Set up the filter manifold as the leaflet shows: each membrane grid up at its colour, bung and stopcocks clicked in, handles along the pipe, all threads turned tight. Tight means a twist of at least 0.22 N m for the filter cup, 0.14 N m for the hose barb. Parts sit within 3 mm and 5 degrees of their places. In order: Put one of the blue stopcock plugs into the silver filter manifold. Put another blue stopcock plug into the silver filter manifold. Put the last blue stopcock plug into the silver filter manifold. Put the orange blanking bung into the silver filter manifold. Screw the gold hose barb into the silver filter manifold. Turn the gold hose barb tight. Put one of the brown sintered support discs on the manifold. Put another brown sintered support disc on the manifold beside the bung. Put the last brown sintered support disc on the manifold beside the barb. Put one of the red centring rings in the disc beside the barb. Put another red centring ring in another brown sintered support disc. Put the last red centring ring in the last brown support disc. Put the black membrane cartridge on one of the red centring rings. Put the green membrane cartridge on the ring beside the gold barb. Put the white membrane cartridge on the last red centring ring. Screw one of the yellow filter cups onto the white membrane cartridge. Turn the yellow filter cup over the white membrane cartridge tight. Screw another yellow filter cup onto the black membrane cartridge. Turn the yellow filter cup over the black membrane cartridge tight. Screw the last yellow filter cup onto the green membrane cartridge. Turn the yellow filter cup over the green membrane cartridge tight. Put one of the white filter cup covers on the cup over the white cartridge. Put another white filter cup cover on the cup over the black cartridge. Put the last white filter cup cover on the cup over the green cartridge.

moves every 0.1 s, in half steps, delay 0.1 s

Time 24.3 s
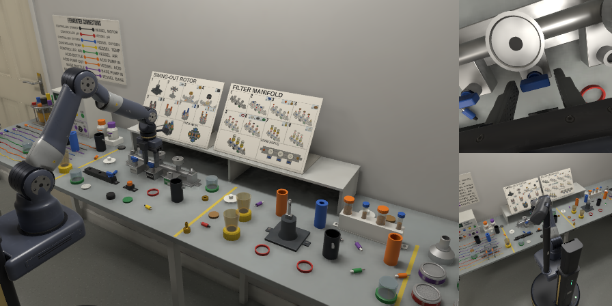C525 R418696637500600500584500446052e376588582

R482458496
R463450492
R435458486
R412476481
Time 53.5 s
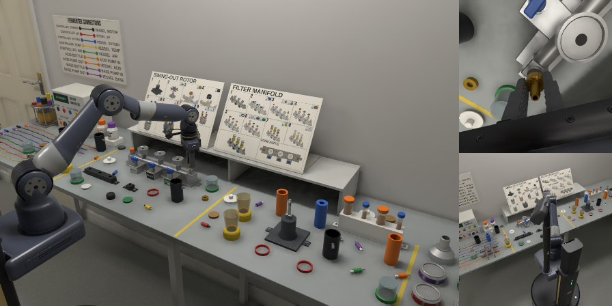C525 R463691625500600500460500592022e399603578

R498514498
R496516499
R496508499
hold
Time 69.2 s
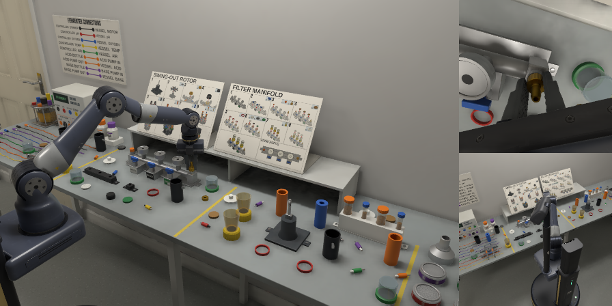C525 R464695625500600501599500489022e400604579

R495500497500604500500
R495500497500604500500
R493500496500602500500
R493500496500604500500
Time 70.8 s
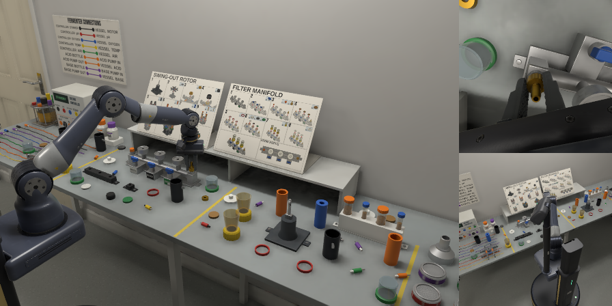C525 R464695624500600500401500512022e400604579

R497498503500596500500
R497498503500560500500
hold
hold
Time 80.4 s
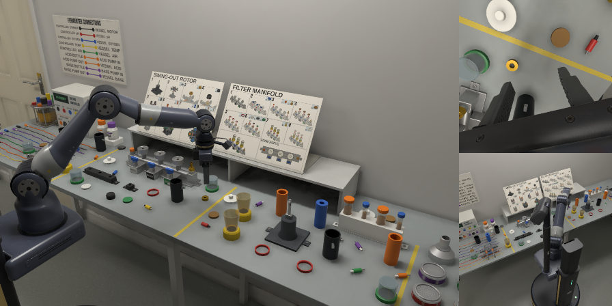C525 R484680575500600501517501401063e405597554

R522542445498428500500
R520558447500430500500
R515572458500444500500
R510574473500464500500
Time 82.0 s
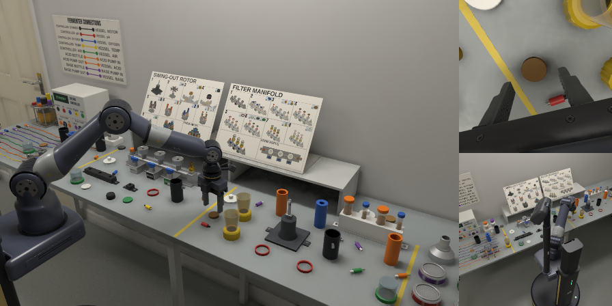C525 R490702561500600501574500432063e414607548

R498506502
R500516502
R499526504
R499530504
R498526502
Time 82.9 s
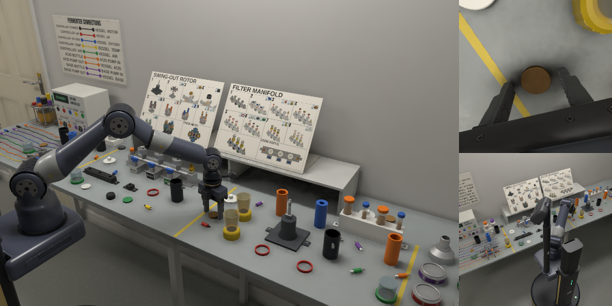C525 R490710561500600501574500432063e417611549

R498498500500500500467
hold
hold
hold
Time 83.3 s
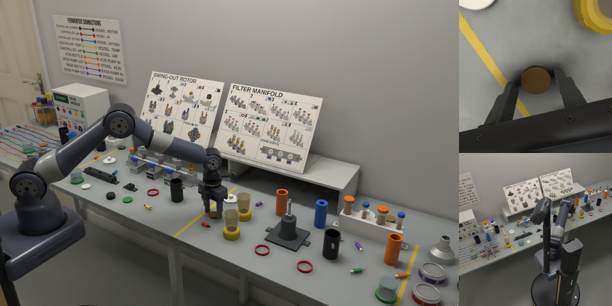C525 R490710561500600501574500432049e417611549

hold
hold
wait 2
R500486498
R500468500
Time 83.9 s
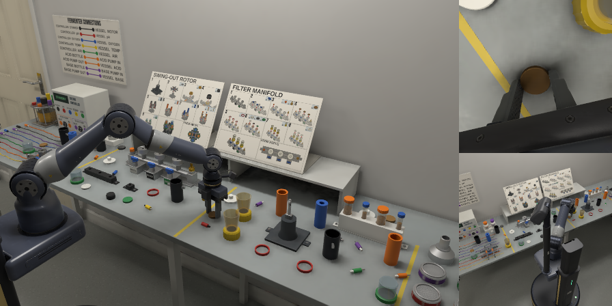C525 R490710562500600501574500432038e417611549

R498442502
R495420505
R494402511500498500500
R490396518
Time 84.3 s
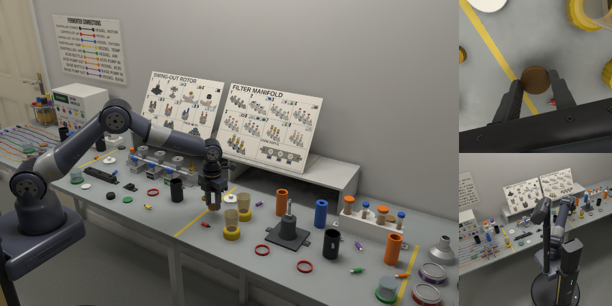C525 R490699562500600501574500432038e413605549

R485398532500496500500
R478406546500494500500
R470426565500494500500
R462450580500492502500
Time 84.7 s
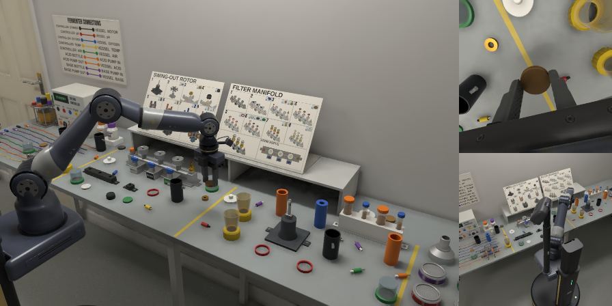C525 R487677569501600501576500435038e406597551

R456472589500490502500
R455492593500490500500
R458502589500492500500
R463508578502494500500
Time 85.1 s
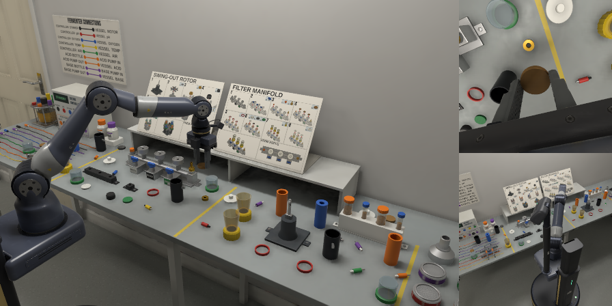C525 R478670588500600500580500440038e400594559

R474512554502494500500
R483512529
R494506511
R498500502
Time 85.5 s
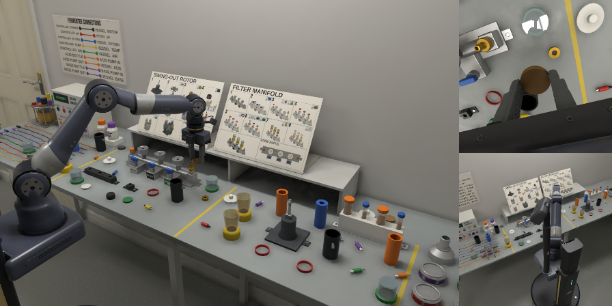C525 R472673601500600500582500443038e398594565

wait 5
R498498498
hold
hold
B500501500
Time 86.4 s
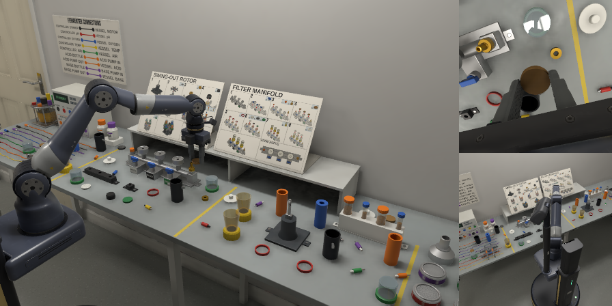C525 R472673601500600501582501443038e398594565

B501507500
B503519500
R496498501 B506533500
B508544500
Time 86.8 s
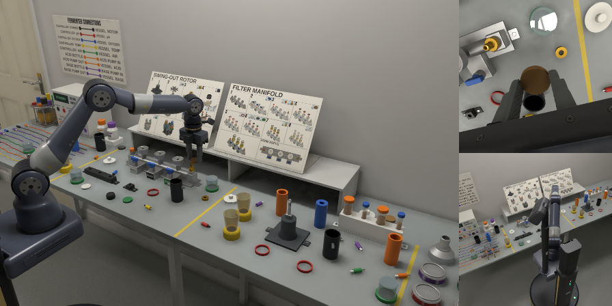C525 R469673605499600501582501443038e396594567

B509553500
B509558500
B510560499
B510557499
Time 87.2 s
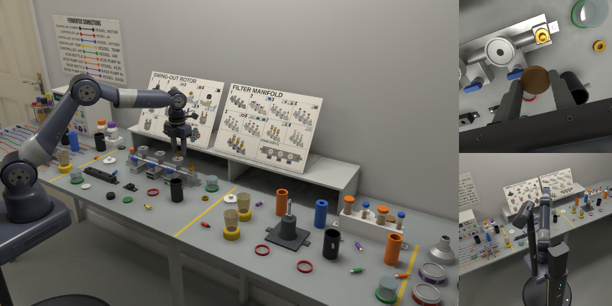C525 R450673621500600501582501443038e379594582

B509552500
B507545500
B505534500
B504522500
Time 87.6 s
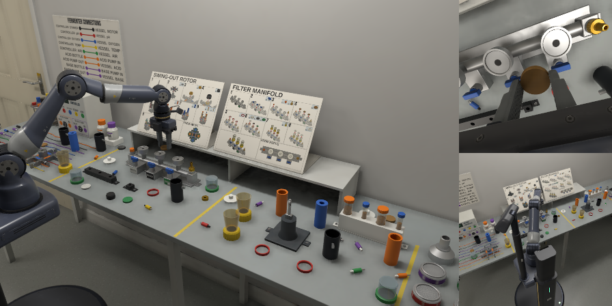C525 R434673636500600500582500443038e361594598

hold
hold
hold
hold
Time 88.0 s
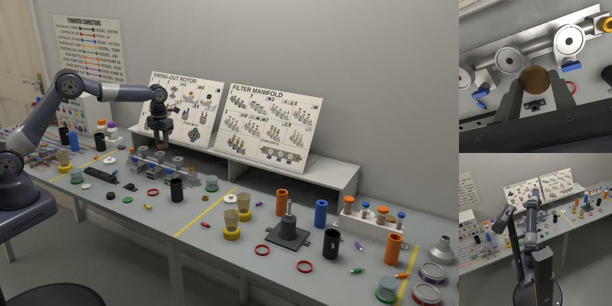C525 R431673638500600501582501443038e357594602

hold
hold
R498498500
R492498510
R485502523500498500500
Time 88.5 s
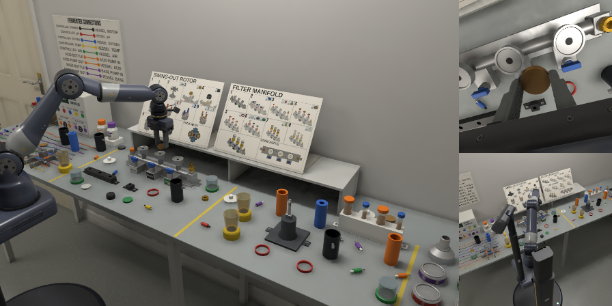C525 R431673638500600501582501443038e357594602

R477512540500494500500
R473524549500494500500
R478528536500496500500
R489526514
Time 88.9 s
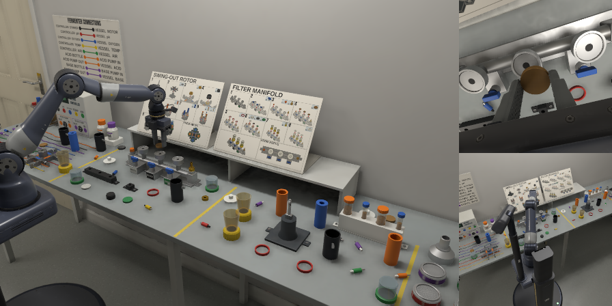C525 R427676646500600500584501446038e356595606

R496514501
R498504500
hold
hold
R500506498
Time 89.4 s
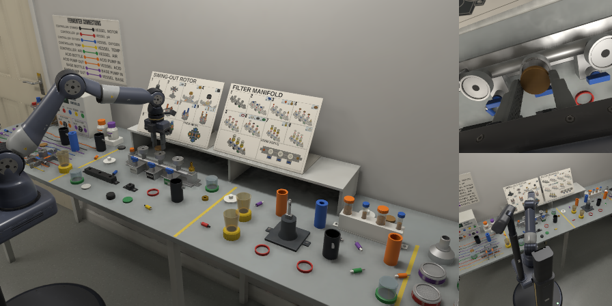C525 R426680649500600500584501446038e356596607

R500516498
R498520498
R498518500
R498516500
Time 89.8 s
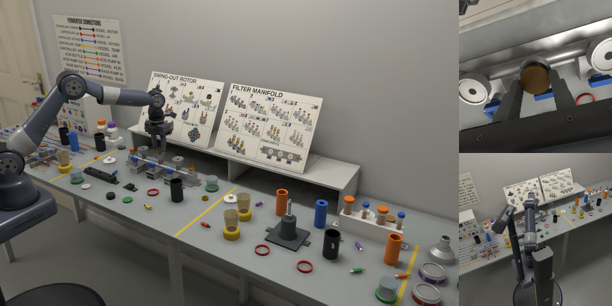C525 R426683648499600500584501446038e357597608

R498514498
R498506498
hold
hold
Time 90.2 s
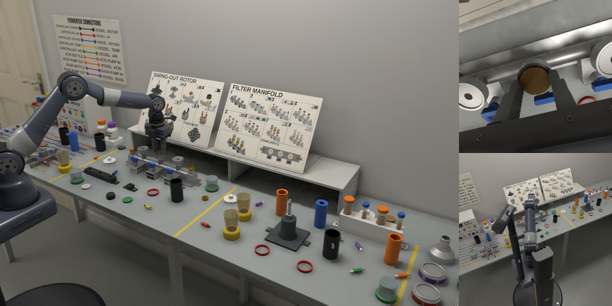C525 R426686649500600500584501446038e358598608

hold
R498498498500500498515
hold
hold
hold
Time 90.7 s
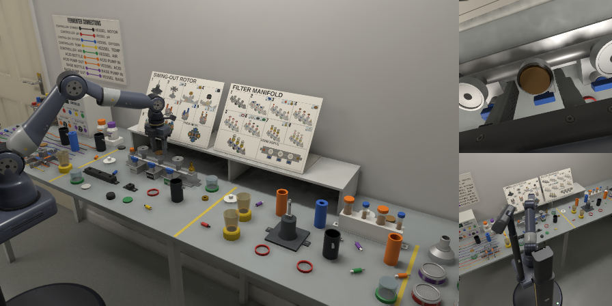C525 R426686648500600501584500446053e357597608

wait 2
R498486500
R493472503
R468466514
R437468525500500500509
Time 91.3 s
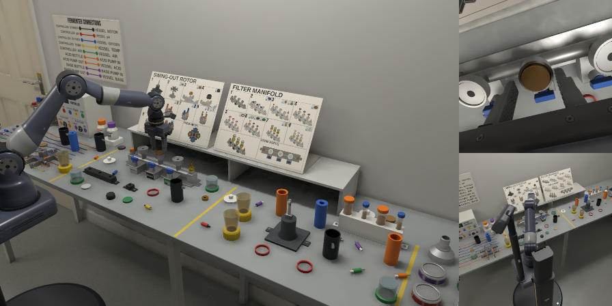C525 R425683649500600501584500446053e356596608

R415476533
R406484537
R403488541
R403492541
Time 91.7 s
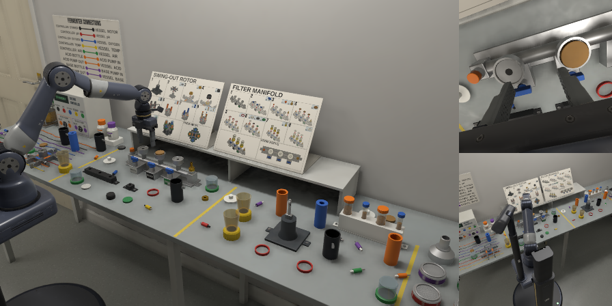C525 R409678656501600500584500446062e345588608

R401494540
R401496540
R403498541
R401498542
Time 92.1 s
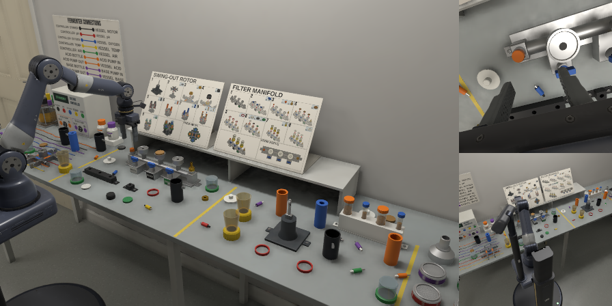C525 R387677666501600500584500446062e334582610

R403498541
R404498539
R401498540
R403498541
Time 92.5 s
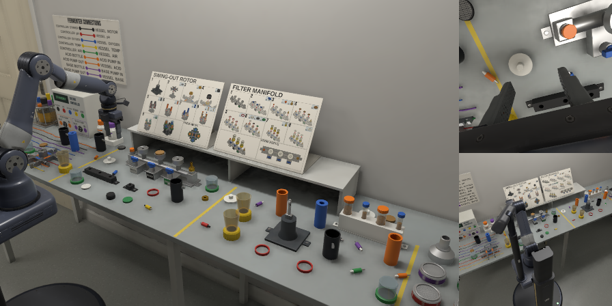C525 R365677676501600500584500446062e324580612

R403500543
R405498541
R405498541
R403500543
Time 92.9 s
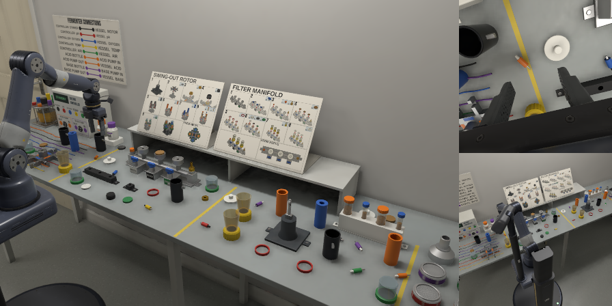C525 R344677685501600500584500446062e316579615

R405500541
R403498541
R403498541
R403500541
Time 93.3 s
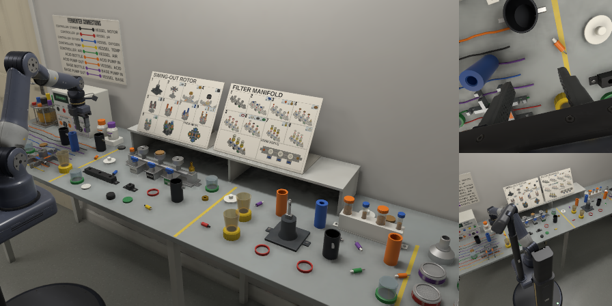C525 R322677695500600500584500446062e308581620

R403500541
R403500541
R403502541
R405504541
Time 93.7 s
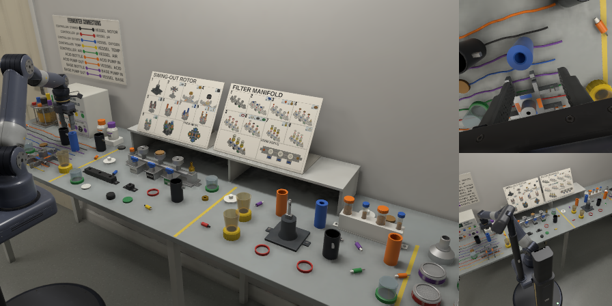C525 R300677705500600500584500446062e299584627

R405508541
R405514541
R408522539
R410532538
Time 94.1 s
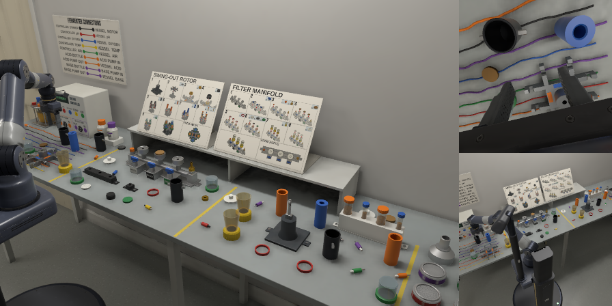C525 R279679715500600500584500446062e290592635

R414544537
R423556533
R442568524
R464570515
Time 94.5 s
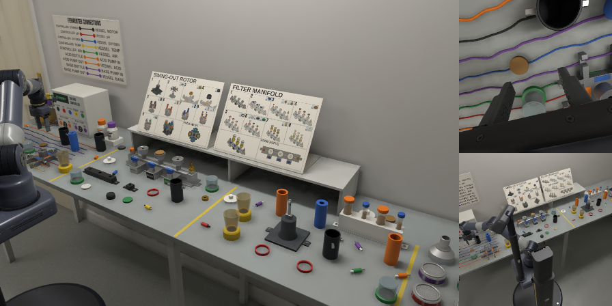C525 R260689723500600500584500446062e280605645

R482556506
R494534501
R500514498
R500504498
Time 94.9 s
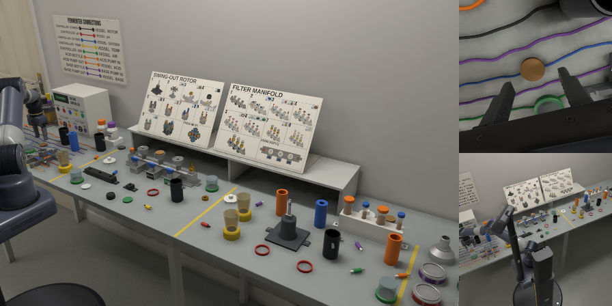C525 R255702726500600500584500446062e277613649

R500498498
hold
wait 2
R503498497
R505498497
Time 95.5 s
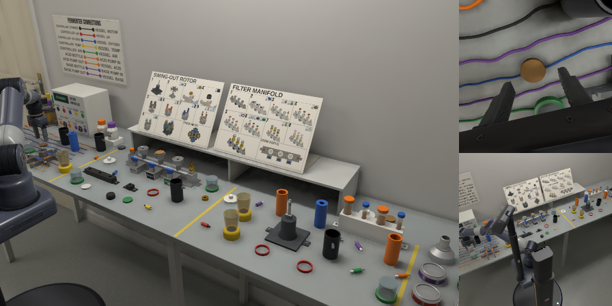C525 R255702726500600500584500446062e277613649

hold
hold
hold
R498506500
R498514500
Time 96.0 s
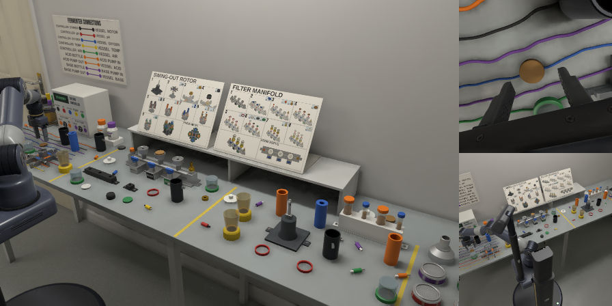C525 R255702726500600500584500446062e277613649

R498526502
R498532502
R498528502
R500516500
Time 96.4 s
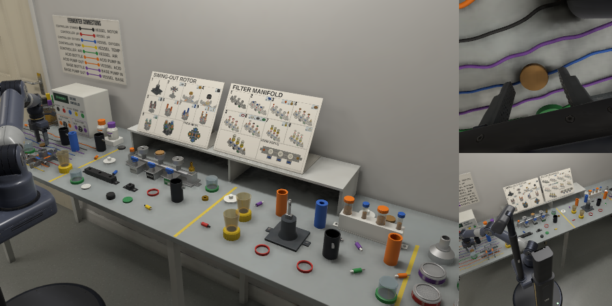C525 R254709726500600500584500446062e276616651

R500506498
hold
R500498498502500500468
hold
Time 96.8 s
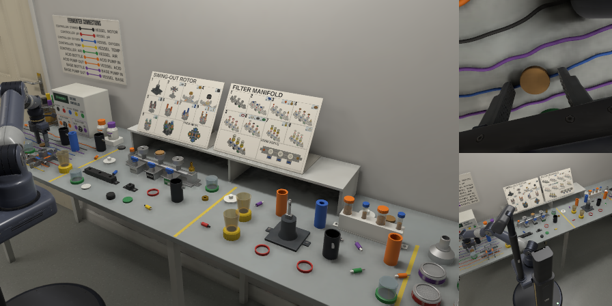C525 R254710726500600500584500446062e276617651

hold
hold
hold
hold
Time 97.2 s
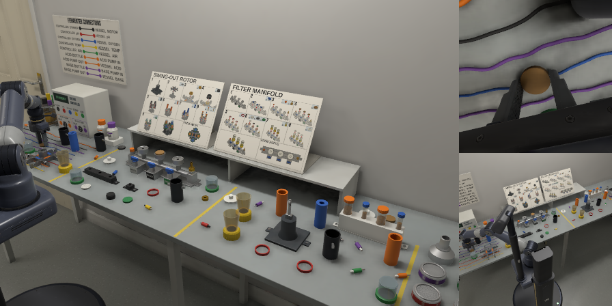C525 R254710726500600501584501446039e276617651

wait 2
R501486496
R503468497
R509442496
R518422492
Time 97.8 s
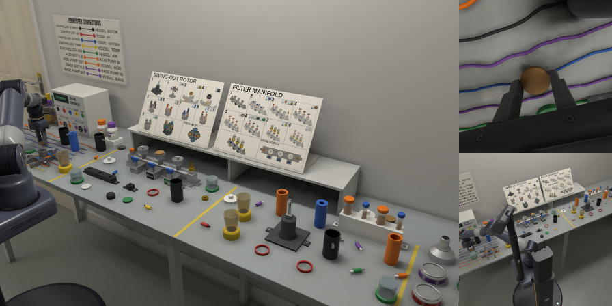C525 R254706726500600501584501446039e276615650

R534412483
R553416474
R572426468
R582442462
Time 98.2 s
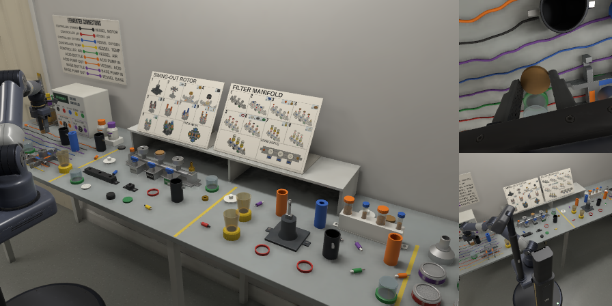C525 R264688722499600501584501446039e281604644

R590454460
R595464459
R597476457
R599482456
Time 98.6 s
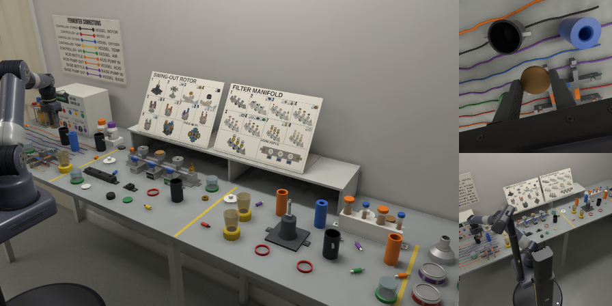C525 R284679714499600501584501446039e291592635

R599488456
R599492458
R599496456
R599498456
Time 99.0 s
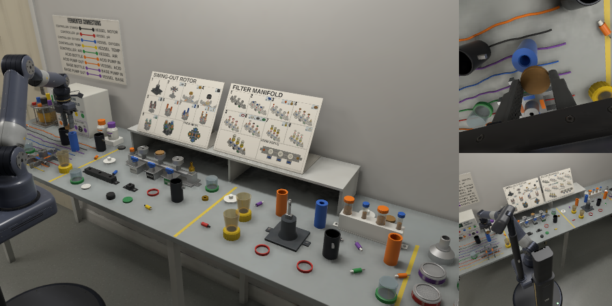C525 R306677705499600501584501446039e301584627

R599498456
R597496457
R599498458
R601498456
